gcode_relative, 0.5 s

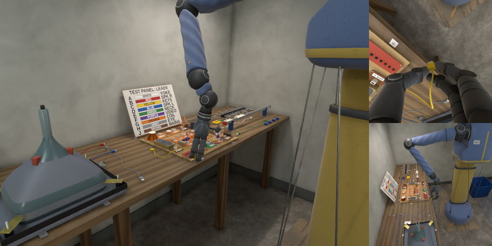R 331 -524 789, 16 -13 -98, 61 79 0, 1, tips 0 -14 175, 15 18 179, -15 1 174. Base. Camera 960 194 1232, -59 -75 -29, -78 62 0

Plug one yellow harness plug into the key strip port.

G91 G1 X8.4 Y-59.6 Z106.8 A10.0 B5.2 C13.8 S0.0
M100 (index) 0.0 -1.1 -0.8
M100 (middle) 0.0 -1.1 0.4
